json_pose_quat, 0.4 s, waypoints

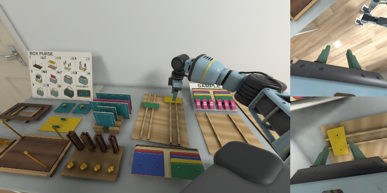R 585 -462 54, 1 -1 -100, -79 61 -1, 65. L 355 359 212, 0 0 -100, -98 -18 0, 52. Base. Camera 207 -43 466, 68 -39 -62, -50 -87 0
{"right": {"position": [0.585, -0.462, 0.054], "rotation": [0.002, -0.443, 0.896, -0.004], "gripper": 0.065}, "left": {"position": [0.355, 0.359, 0.212], "rotation": [0.002, 0.769, -0.639, 0.001], "gripper": 0.052}, "base": [0.000, 0.000, 0.000]}

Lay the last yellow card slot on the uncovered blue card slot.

{"right": {"position": [0.585, -0.463, 0.026], "rotation": [-0.001, -0.440, 0.898, -0.001]}}
